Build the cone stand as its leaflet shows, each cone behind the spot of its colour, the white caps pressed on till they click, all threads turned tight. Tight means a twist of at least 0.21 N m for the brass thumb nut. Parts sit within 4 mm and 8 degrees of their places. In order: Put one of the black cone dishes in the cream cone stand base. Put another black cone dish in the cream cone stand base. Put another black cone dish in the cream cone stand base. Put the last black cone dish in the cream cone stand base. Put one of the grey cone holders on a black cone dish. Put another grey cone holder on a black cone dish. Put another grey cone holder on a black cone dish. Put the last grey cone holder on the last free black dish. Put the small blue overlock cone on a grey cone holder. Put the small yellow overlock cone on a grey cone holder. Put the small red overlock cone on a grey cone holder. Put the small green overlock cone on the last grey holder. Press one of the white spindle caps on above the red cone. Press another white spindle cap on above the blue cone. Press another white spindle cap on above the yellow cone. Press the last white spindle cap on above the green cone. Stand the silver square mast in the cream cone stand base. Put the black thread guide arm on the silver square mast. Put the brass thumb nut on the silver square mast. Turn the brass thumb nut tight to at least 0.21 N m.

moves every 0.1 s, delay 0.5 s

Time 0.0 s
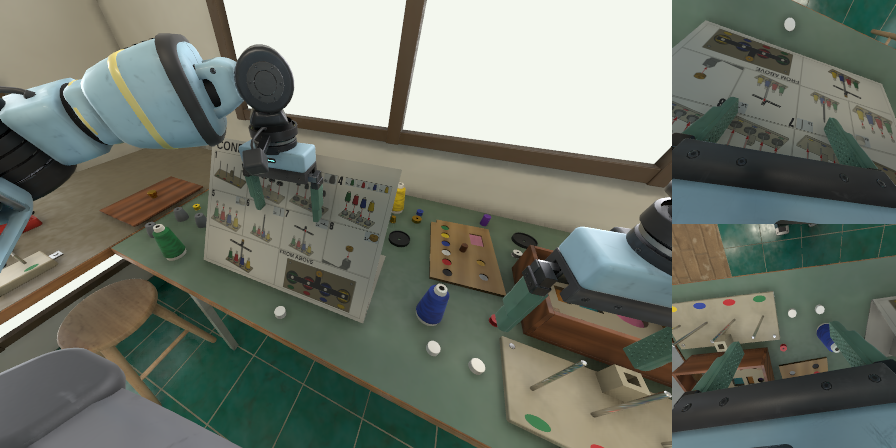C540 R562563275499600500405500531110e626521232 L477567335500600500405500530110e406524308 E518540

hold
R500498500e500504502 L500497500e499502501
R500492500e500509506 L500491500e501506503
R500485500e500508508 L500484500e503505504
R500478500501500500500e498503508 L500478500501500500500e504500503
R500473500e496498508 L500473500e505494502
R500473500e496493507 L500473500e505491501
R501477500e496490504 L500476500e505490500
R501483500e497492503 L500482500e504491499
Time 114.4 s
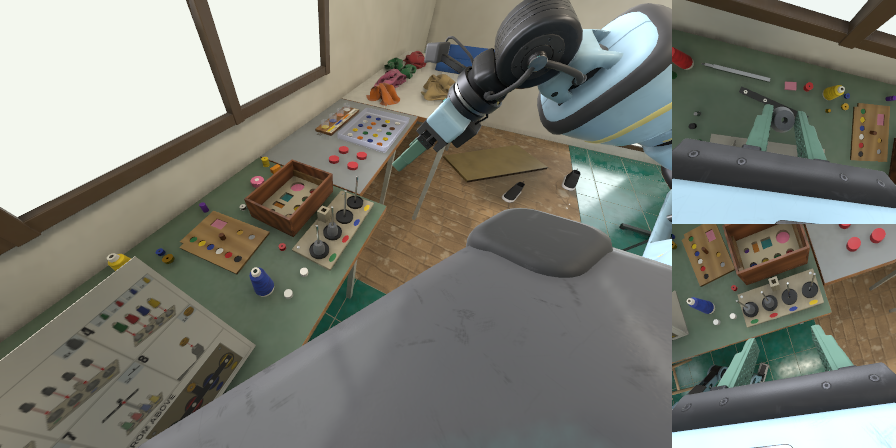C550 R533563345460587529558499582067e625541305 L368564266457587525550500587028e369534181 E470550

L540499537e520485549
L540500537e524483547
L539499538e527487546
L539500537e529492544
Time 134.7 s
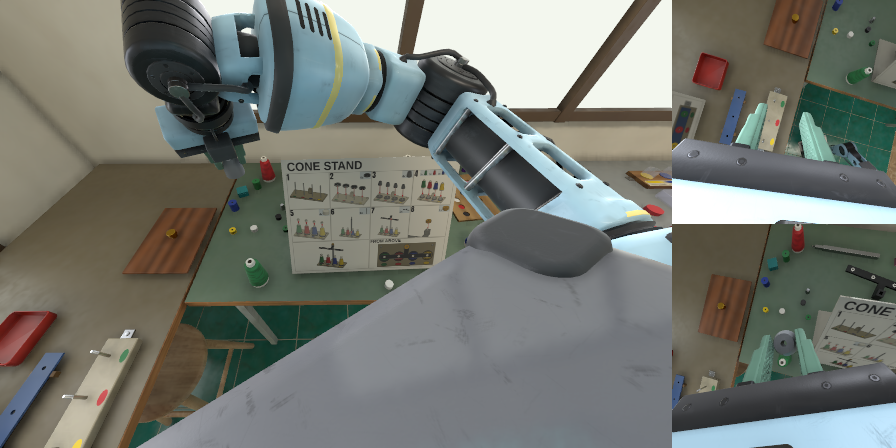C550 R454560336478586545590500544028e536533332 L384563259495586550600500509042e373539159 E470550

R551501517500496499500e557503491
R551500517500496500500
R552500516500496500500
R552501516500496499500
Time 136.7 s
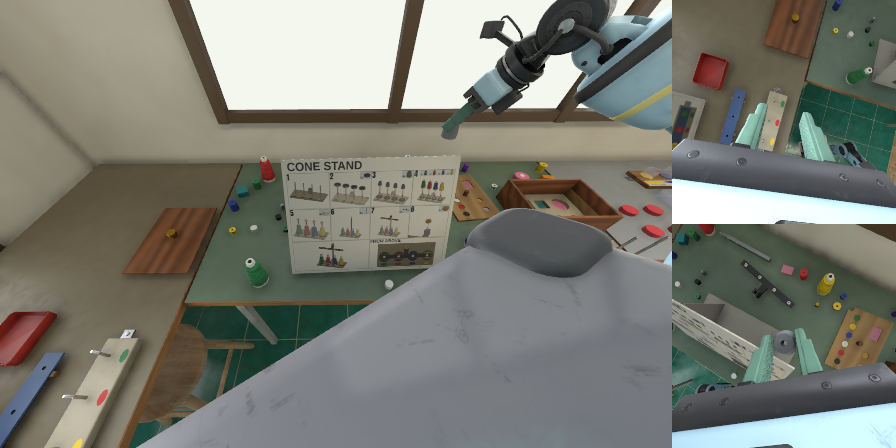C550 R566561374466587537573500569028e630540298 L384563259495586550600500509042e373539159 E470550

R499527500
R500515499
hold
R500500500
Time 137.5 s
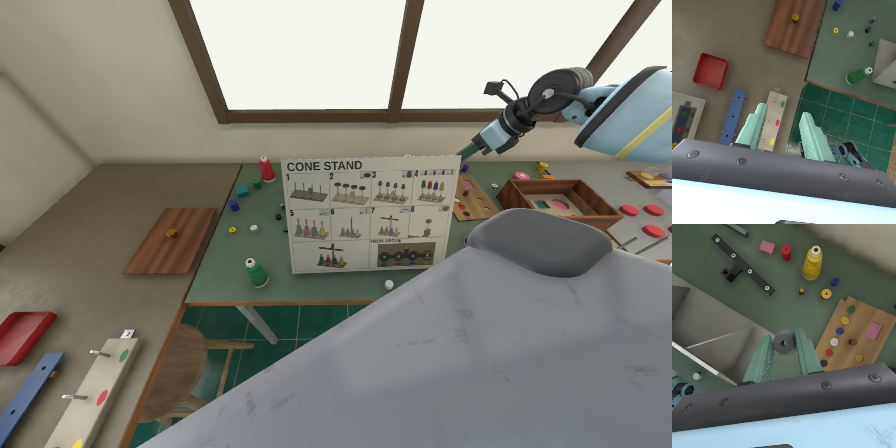C550 R580586379465586536571499571028e635540290 L384563259495586550600500509042e373539159 E470550

B512492473
B516489462
B519486452
B523484443
B525482436
B528480430
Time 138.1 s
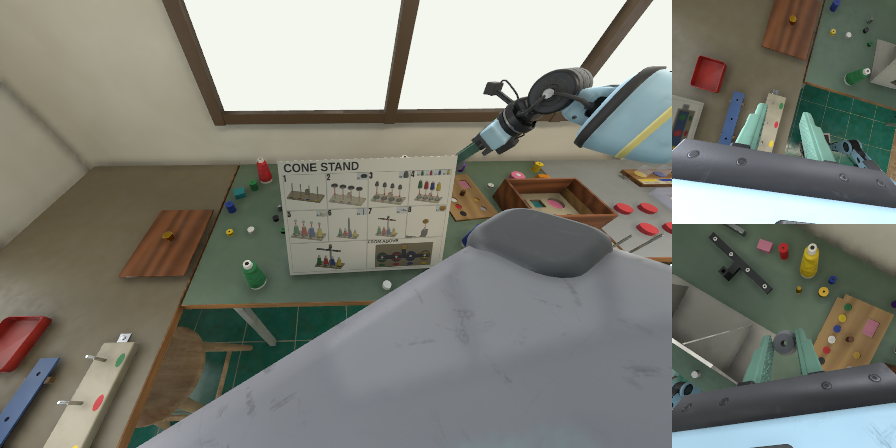C550 R580586379465586536570499571028e635540290 L384563259495586550600500509042e373539160 E470550

B529478425
B530477423
B531477422
B530477424
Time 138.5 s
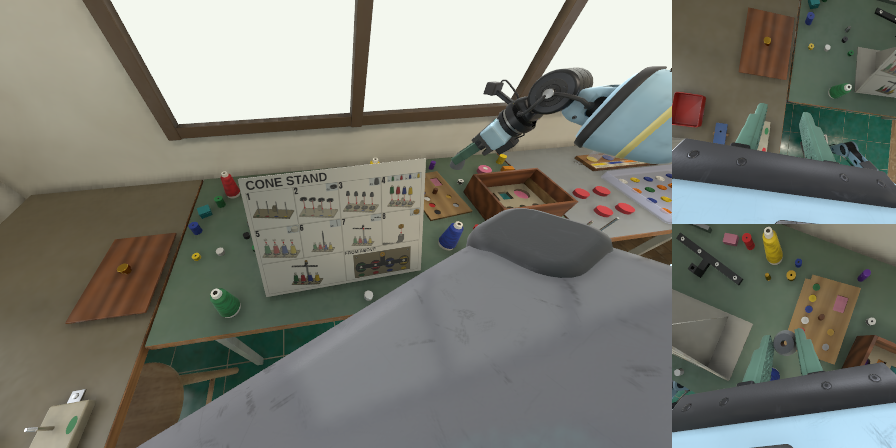C550 R580586379465586536570499571028e635540290 L384563259495586550600500509042e373539159 E470550

B529478426
B527480431
B525482437
B522484444
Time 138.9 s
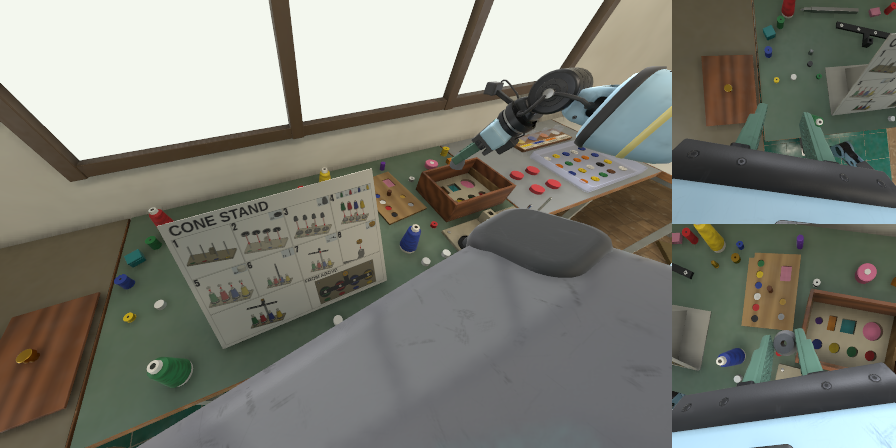C550 R580586379465586536570499571028e635540289 L384563259495586550600500509042e374539159 E470550

B519486453
B515489463
B511493474
B506496485
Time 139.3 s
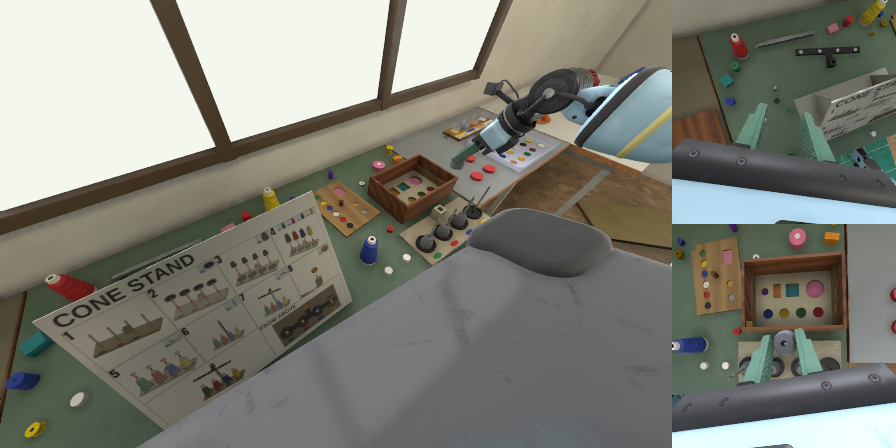C550 R580586379464586536570499571028e635540289 L384563259495587550600500509042e373539159 E470550

hold
hold
hold
hold
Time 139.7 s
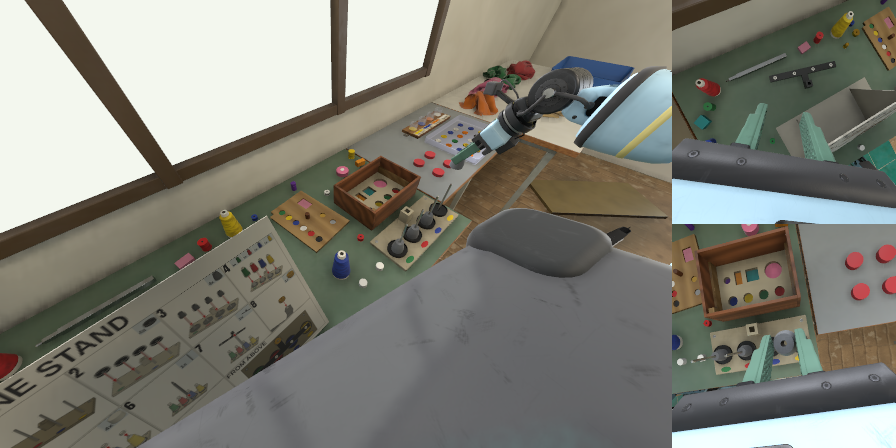C550 R580586379464586536570500571028e635540289 L384563259495587550600500509042e373539159 E470550

hold
R499507501
R497515501
R495523502500499500500
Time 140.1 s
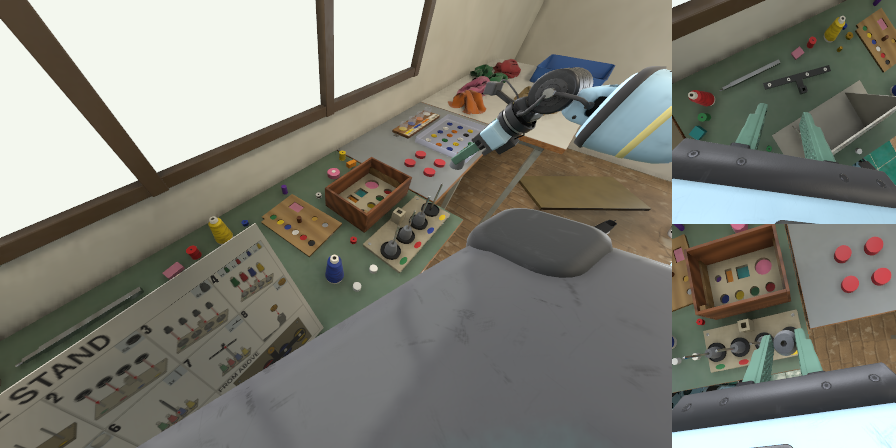C550 R580586379465586536570499571028e635540290 L384563259495586550600500509042e373539159 E470550

R494527503
R495523502
R498516501499500500500
R499508500
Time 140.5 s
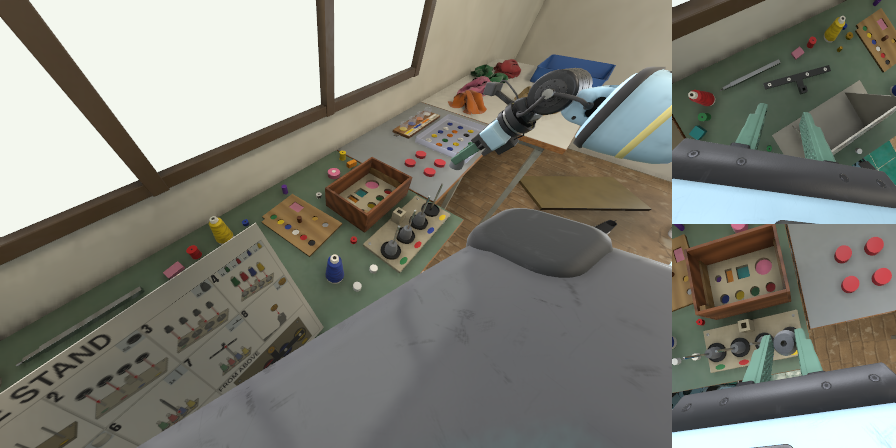C550 R580587379465586536570499571028e635540290 L384563259495586550600500509042e373539159 E470550

R500502500500500500500
R500500500
hold
hold
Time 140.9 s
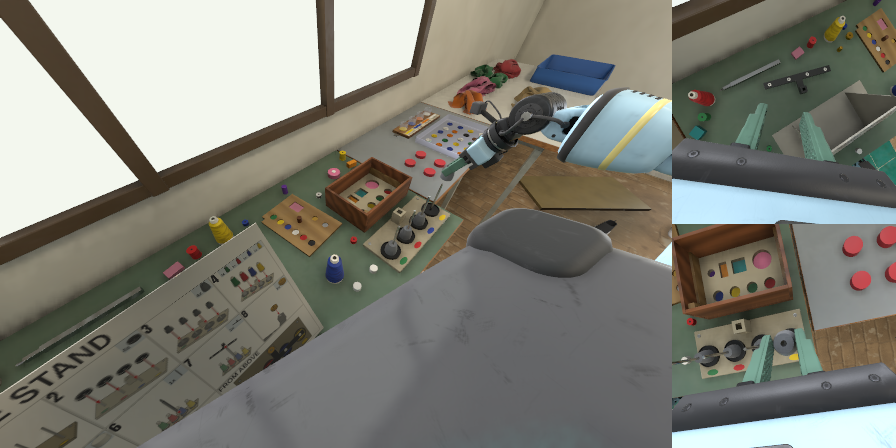C550 R578597380464587535570500572028e634540292 L384563259495586550600500509042e373539159 E470550

R500503502
R501506503
R501505502
R500502501
R500503500
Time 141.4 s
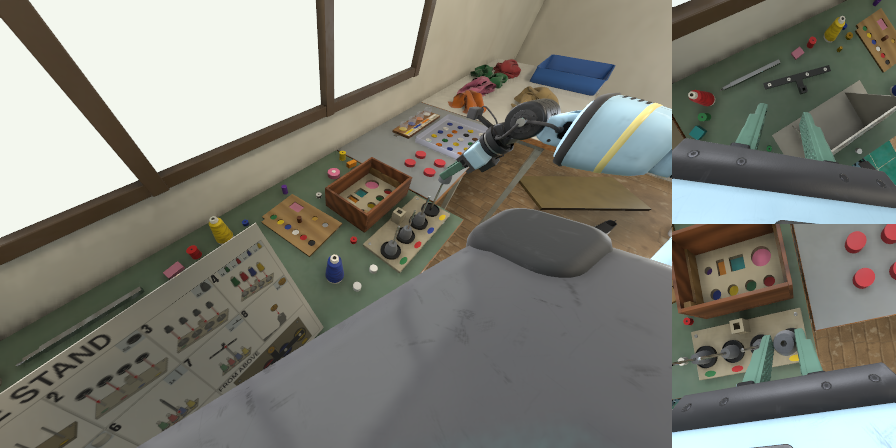C550 R577600380464587535570500572028e633541293 L384563259495586550600500509042e373539159 E470550

R500506500
R500507500
R500509500
R500516500
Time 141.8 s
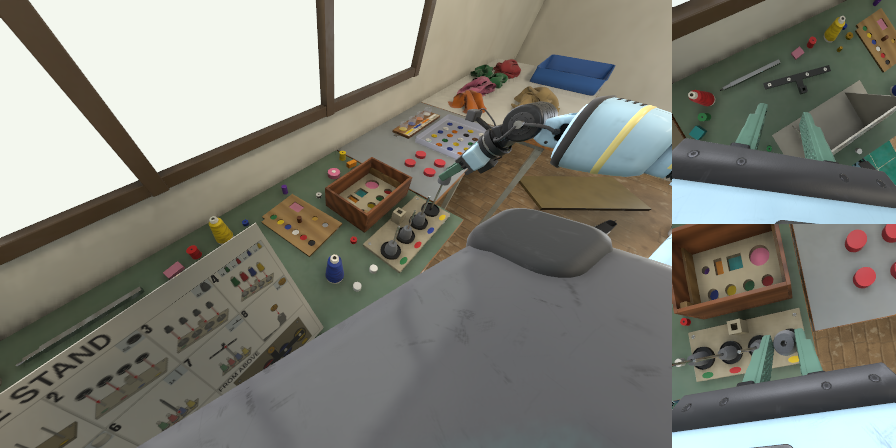C550 R578601380464587535570500572028e633541293 L384563259495586550600500509042e373539159 E470550

R500525500
R500536500
R499545500
R499543500
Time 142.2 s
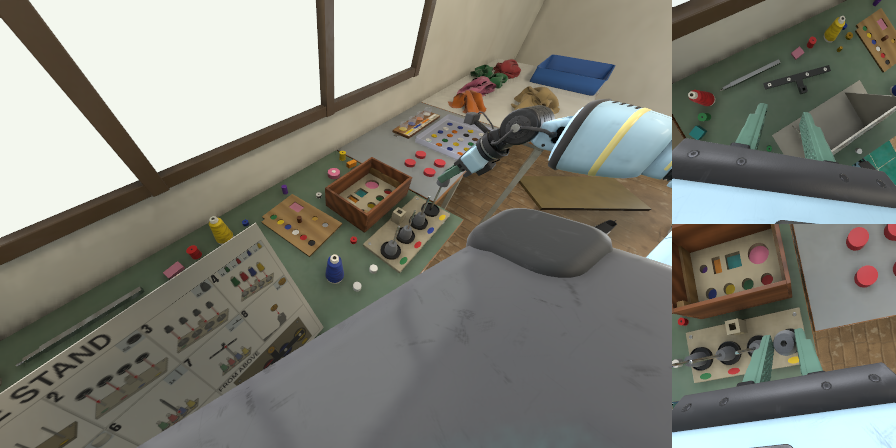C550 R578603381464587535570500572028e633541294 L384563259495586550600500509042e373539159 E470550

R499535500
R500523500
R500513500
R500506500
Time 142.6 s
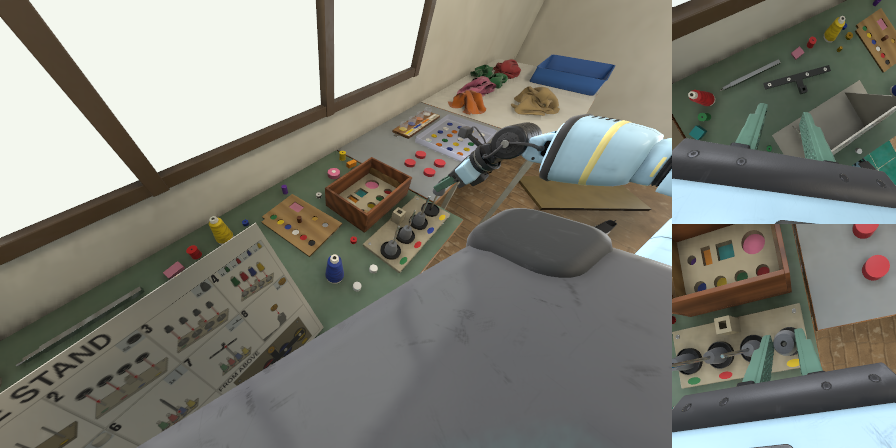C550 R578614381464587535570500572028e632543296 L384563259495586550600500509042e373539159 E470550

hold
hold
R500501500500500500515
hold
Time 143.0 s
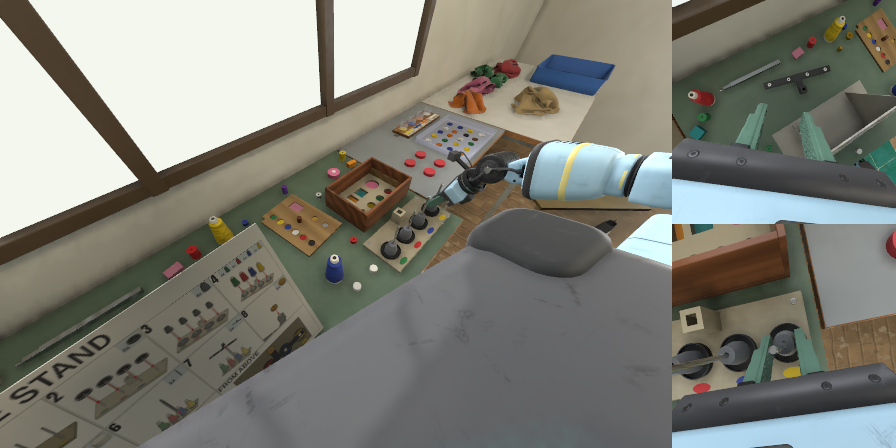C550 R577630381464587535570500572027e629546300 L384563259495586550600500509042e373539159 E470550

hold
hold
R499493500
R499481500
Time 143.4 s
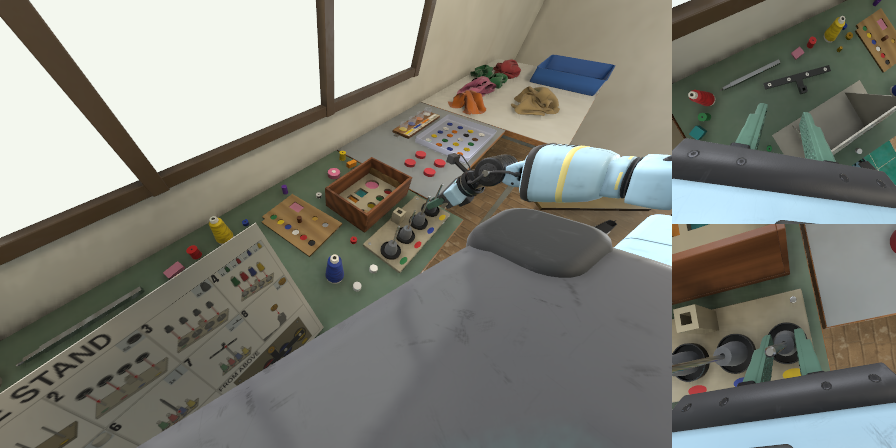C550 R578631381464587535570500572027e629546301 L384563259495586550600500509042e373539159 E470550

R500467500
R501455499
R499449499
R495449498500499500500
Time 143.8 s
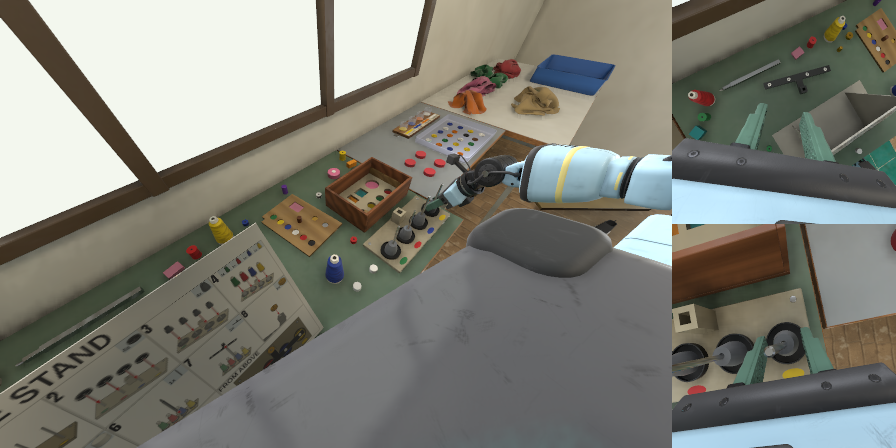C550 R578631380464587535570500572042e629546300 L384563259495586550600500509042e373539159 E470550

R487460495500497500518
R477476490499495500500
R472489488499494500500
R474498489500495500500
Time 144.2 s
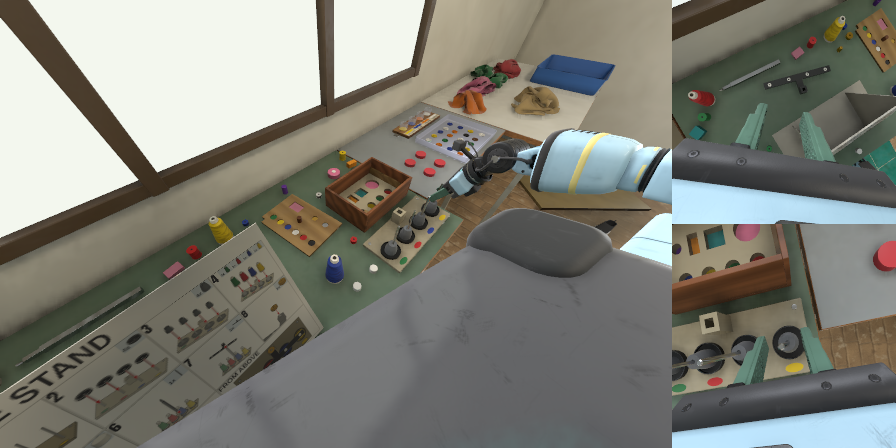C550 R577618380464587535570500572042e631543297 L384563259495586550600500509042e373539159 E470550

R471503486500495500500
R462504481500493501500
R455505476500491501500
R453505472500491500500
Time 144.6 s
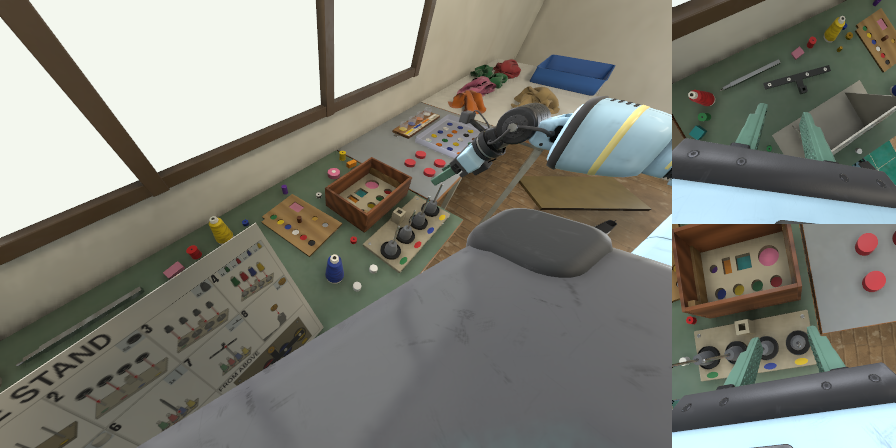C550 R572601378463587533567500575060e633541294 L384563259495586550600500509042e373539159 E470550

R453505470500491500500
R455505469500491500500
R456505467500492500500
R457505466500492500500e486507518
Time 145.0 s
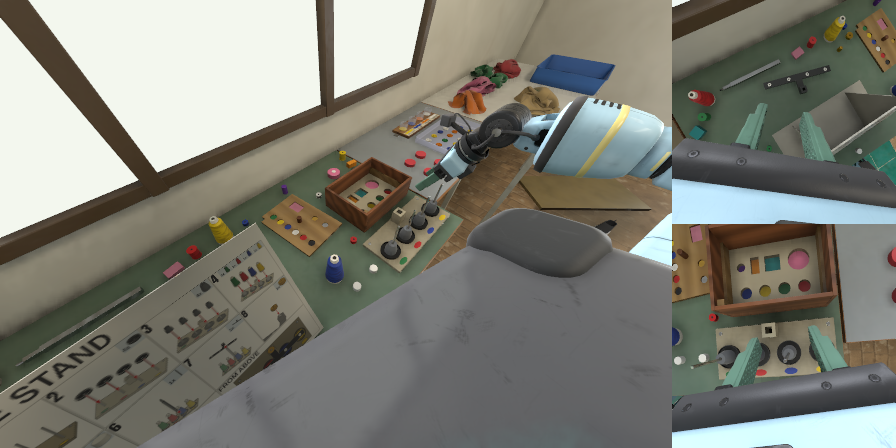C550 R558601371460587530560500580060e631542297 L384563259495586550600500509042e373539159 E470550

R457504465500492500500e483506520
R458503465500493500500e481508521
R459505463499493500500e478511522
R460504462500493501500e475510522
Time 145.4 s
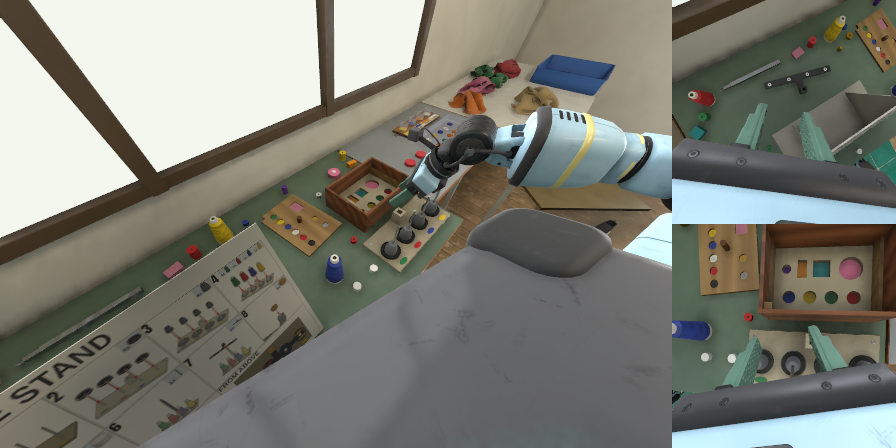C550 R538603358456587524548500588060e627545303 L384563259495586550600500509042e373539159 E470550

R461504462500493500500
R463503464500493500500
R470505471500495500500
R481509482500497501500
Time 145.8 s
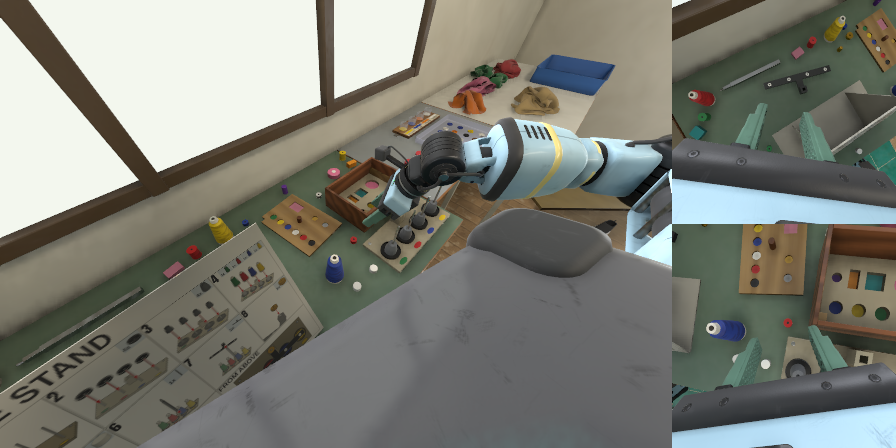C550 R519605342454587519538500593060e619549312 L384563259495586550600500509042e373539159 E470550

R491509491
R498504497500499500500
hold
R500500500
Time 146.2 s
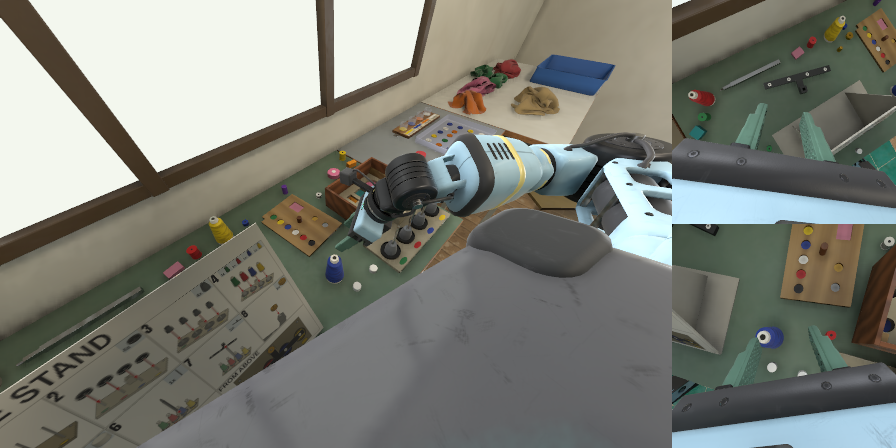C550 R502607326452587514527500596060e606554322 L384563259495586550600500509042e373539159 E470550

hold
R500505499
R502515497
R502524497
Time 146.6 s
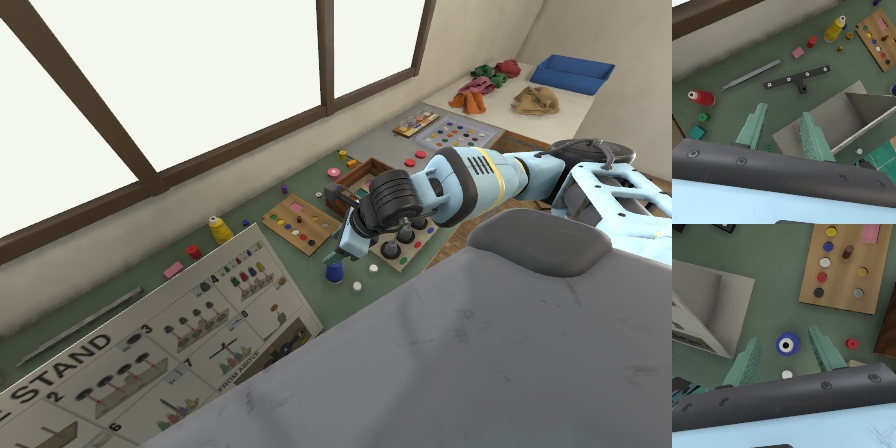C550 R497609321452587512524500597060e600558325 L384563259495586550600500509042e373539159 E470550

R501529498e499509498
R500529499
R500525500
R500518500500500500460
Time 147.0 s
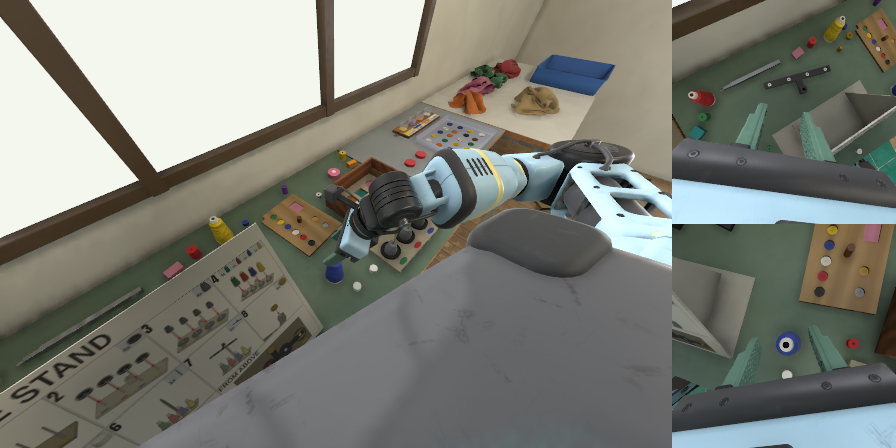C550 R497611320452587512524500597060e600558325 L384563259495586550600500509042e373539159 E470550

R500509500500500500460
R500503500500500500460
R500500500500500500461
hold
